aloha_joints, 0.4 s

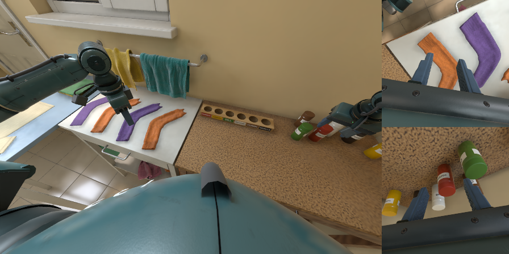R joints 73 79 -76 102 -113 74 -123, 482 -477 900, 34 -21 -92, 53 85 0, 63. L joints 71 64 -63 117 87 -102 5, 400 287 934, 1 0 -100, 71 70 0, 43. Torso joints 348. Base. Camera 106 11 1272, 64 9 -76, 14 -99 0
[1.232, 1.122, -1.101, 2.037, 1.510, -1.773, 0.084, 0.39, 1.270, 1.376, -1.327, 1.772, -1.977, 1.297, -2.140, 0.57, 0.348, 0.000, 0.000, 0.000]

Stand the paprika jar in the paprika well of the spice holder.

[1.231, 1.123, -1.101, 2.037, 1.511, -1.773, 0.084, 0.39, 1.266, 1.325, -1.321, 1.640, -1.978, 1.251, -2.225, 0.57, 0.348, 0.000, 0.000, 0.000]
